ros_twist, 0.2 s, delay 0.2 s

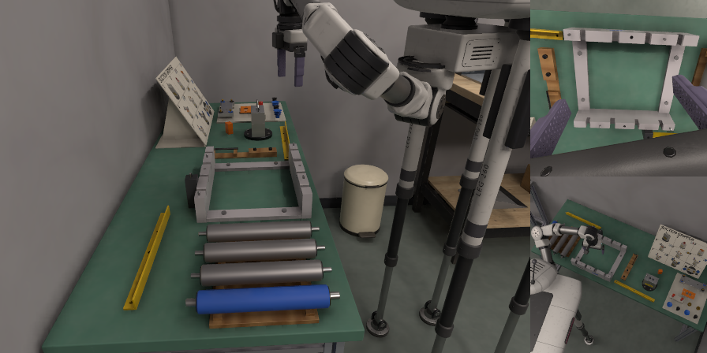R 532 -166 328, 0 0 -100, -7 100 0, 110. Base. Camera 846 779 553, -22 -86 -47, -97 25 -1

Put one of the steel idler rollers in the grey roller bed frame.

twist: {linear: {x: 0.072, y: 0.128, z: -0.094}, angular: {x: 0.00, y: 0.00, z: 1.39}}
gripper: {position: 0.110}
cmd_vel: {linear: {x: 0.000, y: 0.000}, angular: {z: 0.00}}
